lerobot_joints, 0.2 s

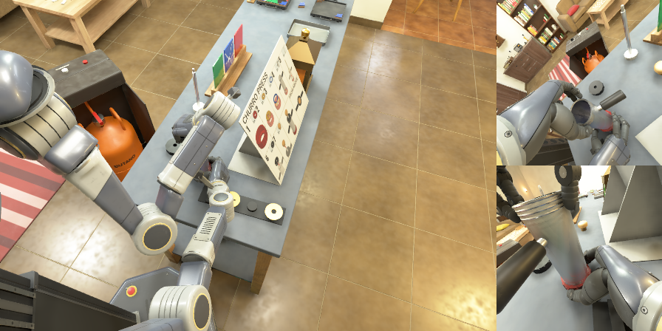R joints -40 40 -38 27 106 -24 -30, 351 340 19, -48 61 -63, 77 64 4, 60, tips 15 12 125, 23 87 128, 6 86 125, -10 43 56, -22 42 51. L joints -42 37 68 101 -77 -110 79, 346 348 169, 0 0 -100, 65 -76 0, 63, tips 15 -8 124, 24 -85 126, 6 -86 125, -10 -40 66, -21 -39 59. Torso joints 713. Base. Camera 309 -202 874, 19 50 -84, 95 -31 3
{"right_j1.pos": -39.5, "right_j2.pos": 39.9, "right_j3.pos": -37.7, "right_j4.pos": 27.1, "right_j5.pos": 105.8, "right_j6.pos": -24.0, "right_j7.pos": -30.3, "right_grip.pos": 62, "right_thumb_x.pos": 15.5, "right_thumb_y.pos": 12.0, "right_thumb_z.pos": 124.5, "right_index_x.pos": 23.5, "right_index_y.pos": 87.2, "right_index_z.pos": 128.0, "right_middle_x.pos": 5.6, "right_middle_y.pos": 86.0, "right_middle_z.pos": 125.2, "right_ring_x.pos": -10.2, "right_ring_y.pos": 42.8, "right_ring_z.pos": 56.0, "right_little_x.pos": -21.9, "right_little_y.pos": 41.6, "right_little_z.pos": 50.8, "left_j1.pos": -42.3, "left_j2.pos": 37.1, "left_j3.pos": 68.2, "left_j4.pos": 101.1, "left_j5.pos": -76.8, "left_j6.pos": -109.8, "left_j7.pos": 79.2, "left_grip.pos": 65, "left_thumb_x.pos": 15.1, "left_thumb_y.pos": -8.0, "left_thumb_z.pos": 124.4, "left_index_x.pos": 23.6, "left_index_y.pos": -85.3, "left_index_z.pos": 125.6, "left_middle_x.pos": 6.2, "left_middle_y.pos": -85.8, "left_middle_z.pos": 124.9, "left_ring_x.pos": -9.6, "left_ring_y.pos": -40.0, "left_ring_z.pos": 65.6, "left_little_x.pos": -21.5, "left_little_y.pos": -39.3, "left_little_z.pos": 59.1, "t1.pos": 713.4, "forward.pos": 0.0, "left.pos": 0.0, "turn_left.pos": 0.0}

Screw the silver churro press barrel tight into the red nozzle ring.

{"right_j1.pos": -39.6, "right_j2.pos": 40.0, "right_j3.pos": -37.6, "right_j4.pos": 26.9, "right_j5.pos": 105.9, "right_j6.pos": -24.1, "right_j7.pos": -30.3, "right_grip.pos": 46, "right_thumb_x.pos": 16.6, "right_thumb_y.pos": 48.2, "right_thumb_z.pos": 115.5, "right_index_x.pos": 22.8, "right_index_y.pos": 78.4, "right_index_z.pos": 128.3, "right_middle_x.pos": 5.9, "right_middle_y.pos": 57.6, "right_middle_z.pos": 117.4, "right_ring_x.pos": -10.6, "right_ring_y.pos": 42.3, "right_ring_z.pos": 55.7, "right_little_x.pos": -21.2, "right_little_y.pos": 40.8, "right_little_z.pos": 51.5, "left_j1.pos": -43.2, "left_j2.pos": 38.3, "left_j3.pos": 70.0, "left_j4.pos": 101.3, "left_j5.pos": -77.9, "left_j6.pos": -108.3, "left_j7.pos": 78.5, "left_grip.pos": 61, "left_thumb_x.pos": 15.2, "left_thumb_y.pos": -8.6, "left_thumb_z.pos": 124.4, "left_index_x.pos": 23.6, "left_index_y.pos": -81.3, "left_index_z.pos": 125.6, "left_middle_x.pos": 6.2, "left_middle_y.pos": -81.3, "left_middle_z.pos": 124.9, "left_ring_x.pos": -9.6, "left_ring_y.pos": -39.9, "left_ring_z.pos": 65.7, "left_little_x.pos": -21.3, "left_little_y.pos": -39.3, "left_little_z.pos": 58.8, "t1.pos": 713.6, "forward.pos": 0.1, "left.pos": -0.2, "turn_left.pos": 0.0}
